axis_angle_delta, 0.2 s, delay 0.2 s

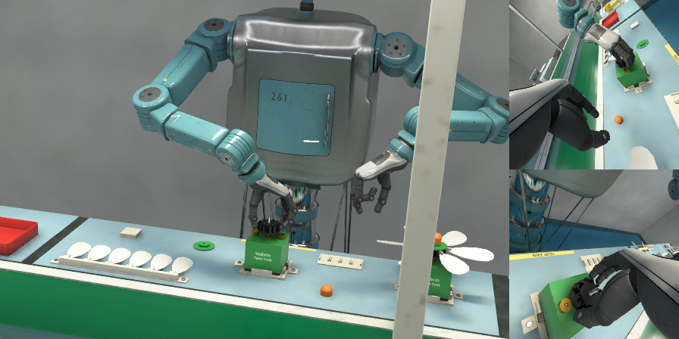R 371 -2 120, -1 -3 -100, -55 84 -2, 58, tips 15 10 124, 24 83 125, 6 83 125. L 407 232 203, 1 0 -100, -47 88 0, 16, tips 15 -25 124, 16 -68 125, 7 -44 74. Base. Camera 2046 339 810, -93 -21 -31, -24 97 5

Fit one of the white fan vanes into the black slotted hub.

right position: 0.0 0.0 1.4; gripper: 5.8; thumb: 0.0 0.0 0.0; index: 0.0 0.0 0.0; middle: 0.0 0.0 0.0
left gripper: 1.5; thumb: 0.0 0.0 0.0; index: 0.0 0.0 0.0; middle: 0.0 0.0 0.0
